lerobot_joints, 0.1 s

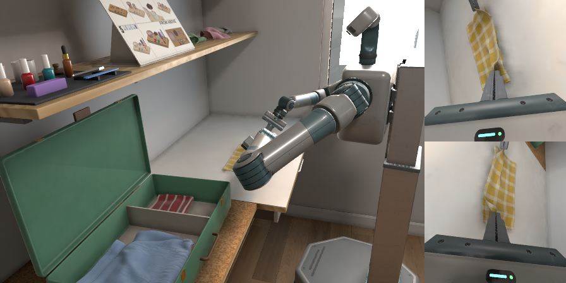R joints 50 50 -68 123 -124 51 -40, 562 -97 43, 37 59 -72, 82 15 55, 2. L joints 53 59 -81 138 28 -57 170, 514 159 43, 55 -42 -72, -79 0 -61, 2. Torso joints 685. Base. Camera -126 1422 738, 51 -77 -38, -85 -52 -7
{"right_j1.pos": 49.9, "right_j2.pos": 50.1, "right_j3.pos": -68.2, "right_j4.pos": 123.1, "right_j5.pos": -124.3, "right_j6.pos": 50.8, "right_j7.pos": -40.5, "right_grip.pos": 1, "left_j1.pos": 53.5, "left_j2.pos": 59.0, "left_j3.pos": -81.5, "left_j4.pos": 138.4, "left_j5.pos": 27.5, "left_j6.pos": -57.3, "left_j7.pos": 169.9, "left_grip.pos": 2, "t1.pos": 685.4, "forward.pos": 0.0, "left.pos": 0.0, "turn_left.pos": 0.0}

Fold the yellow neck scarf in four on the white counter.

{"right_j1.pos": 47.2, "right_j2.pos": 50.4, "right_j3.pos": -68.4, "right_j4.pos": 123.1, "right_j5.pos": -128.8, "right_j6.pos": 48.3, "right_j7.pos": -40.5, "right_grip.pos": 1, "left_j1.pos": 47.2, "left_j2.pos": 58.6, "left_j3.pos": -78.7, "left_j4.pos": 138.1, "left_j5.pos": 20.8, "left_j6.pos": -57.1, "left_j7.pos": 169.0, "left_grip.pos": 0, "t1.pos": 684.9, "forward.pos": -0.1, "left.pos": -0.1, "turn_left.pos": 0.0}
